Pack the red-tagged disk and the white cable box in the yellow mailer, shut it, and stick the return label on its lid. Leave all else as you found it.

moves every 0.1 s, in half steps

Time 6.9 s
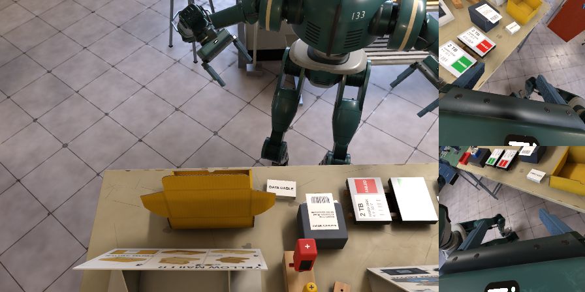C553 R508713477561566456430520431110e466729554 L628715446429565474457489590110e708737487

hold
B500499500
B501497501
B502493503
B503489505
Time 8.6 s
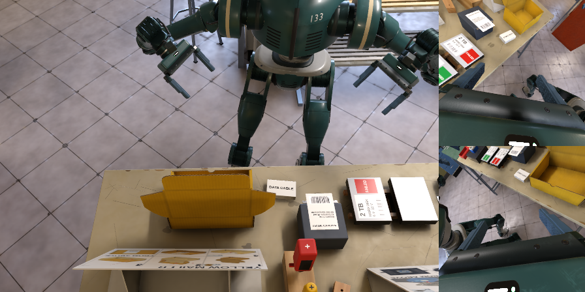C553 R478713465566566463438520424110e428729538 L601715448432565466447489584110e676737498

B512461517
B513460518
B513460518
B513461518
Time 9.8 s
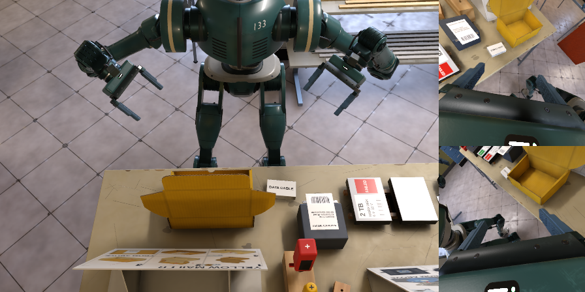C553 R441713446570566473449520416110e381729510 L566715446438565457436489576110e633737506

B507476511
B507480510
B506483508
B504486506
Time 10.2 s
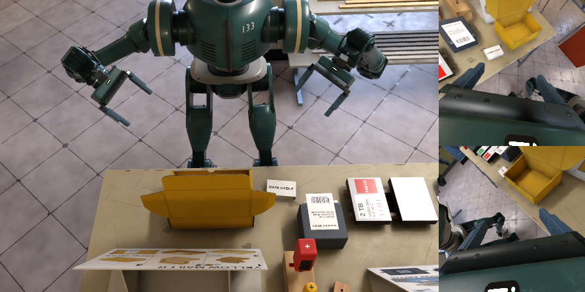C553 R435713441571566475452520415110e373729504 L559715445439565455434489574110e624737507

B503489504
B502493503
B501496502
hold
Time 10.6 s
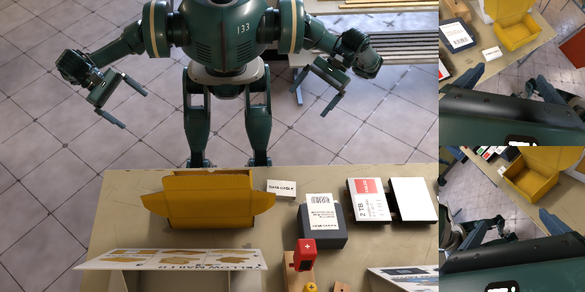C553 R432713440571566476453520414110e370729502 L556715445439565454433489574110e621737508

hold
hold
R503502498 L502502496
R519506494499498503500 L513508483503494498500
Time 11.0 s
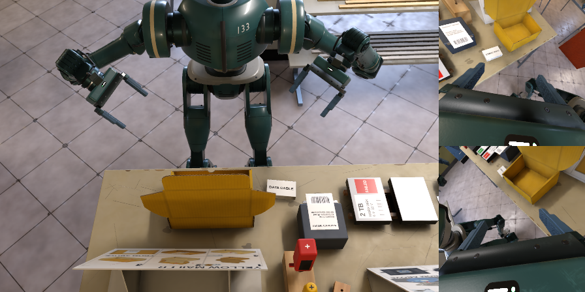C553 R432713440571566476453520414110e370729502 L557715445439565454433489573110e621737508

R540512486498496505496 L528518468506486494500
R565522477500492509500e494468462 L546530447509478492500
R583528472500490512495e512486429 L557538431513472490500
R592530468499490514500e533508403 L564540422514468488500
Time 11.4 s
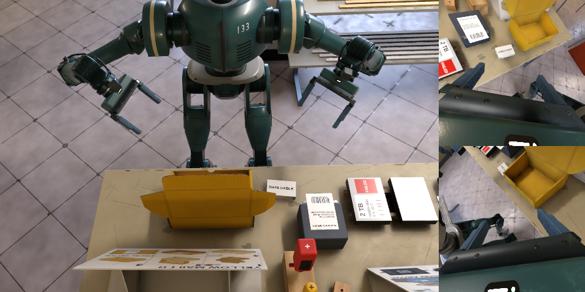C553 R442716436569570479456517412104e370724493 L563720437448570451425488565110e623732508

R595530469498490513500e551524395 L565540424513468486500
R595532469498490513500e563522396 L566540426512468489500
R595532469498490513495 L566540426512468489500
R595530469499490514500 L568538425512468489500
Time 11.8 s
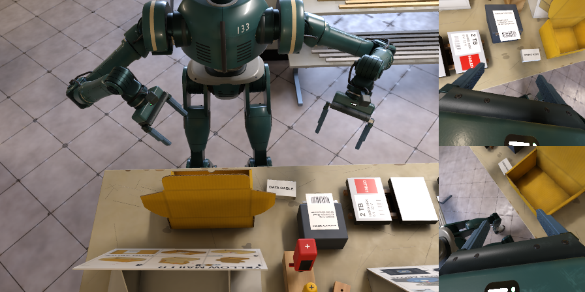C553 R464724429562577484461512408099e382728472 L579729419468580449410490542110e628721505

R595530469500490512500 L568538425512468489500
R594530467500490512500 L566538426514468488500
R594532467498488513495 L563540425514468488500
R594532467499488514500 L563540428512468489500
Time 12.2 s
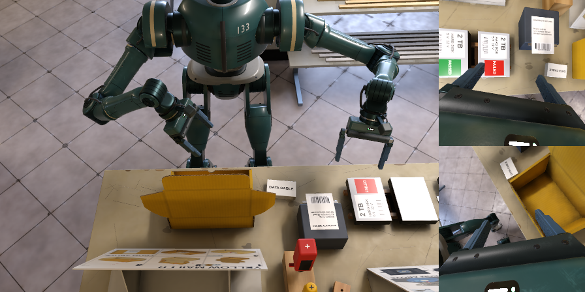C553 R484730423556582488468508406094e399729456 L593738403486587453402494519110e625721493

R594532467498490513500 L558544433512470489500
R594530467498490513500 L543552446508478491500
R594530467498490513495 L527560459505486493500
R595530469498490513500 L513564474
